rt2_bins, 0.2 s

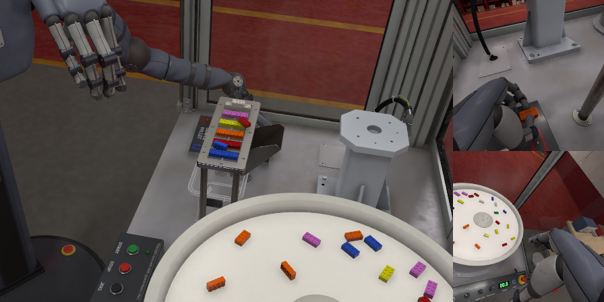R 610 -10 1381, 0 0 -100, 100 0 0, 96, tips 15 -12 123, 21 106 124, 4 106 125, -13 107 122, -28 104 102. L 355 648 741, 32 -37 -88, -79 -61 -3, 4, tips 18 -33 106, 18 -59 108, 7 -45 64, -10 -43 57, -22 -42 52. Base. Camera 1146 -297 1721, -55 56 -62, 68 73 6

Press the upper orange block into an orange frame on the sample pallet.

0 128 128 128 128 128 128 0 128 128 128 128 128 128 128 128 128 128 128 128 128 128 128 128 128 125 128 128 128 255 128 128 128 128 128 128 128 128 128 128 128 128 128 128 128 128 128 128
